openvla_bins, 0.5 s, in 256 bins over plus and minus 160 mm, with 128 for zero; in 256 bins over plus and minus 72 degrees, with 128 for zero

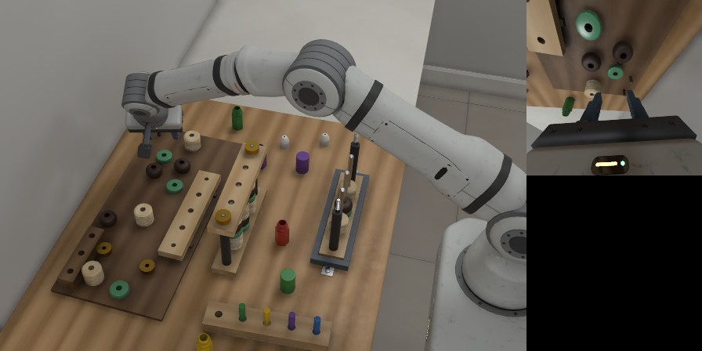R -221 -91 1464, 2 27 96, -100 1 2, 45. Base. Camera 1082, -1 -69 -72

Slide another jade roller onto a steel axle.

127 137 138 128 128 128 105 128 128 128
